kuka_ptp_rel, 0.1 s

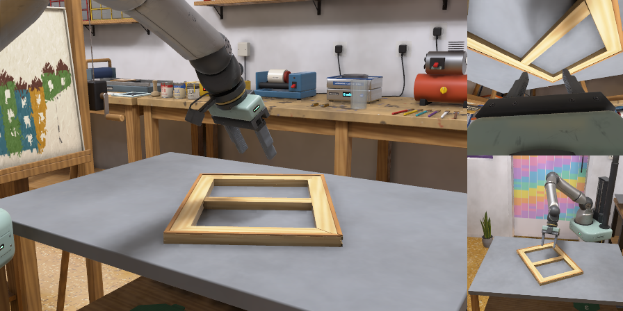R joints 12 51 68 100 -70 39 33, 548 376 127, 32 40 -86, -77 64 0, 68. Torso joints 502. Camera 630 -633 340, -12 97 -22, 99 12 -2

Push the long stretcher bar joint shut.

PTP_REL {A1 1.99, A2 4.56, A3 2.32, A4 -4.02, A5 2.84, A6 3.48, A7 -12.87}
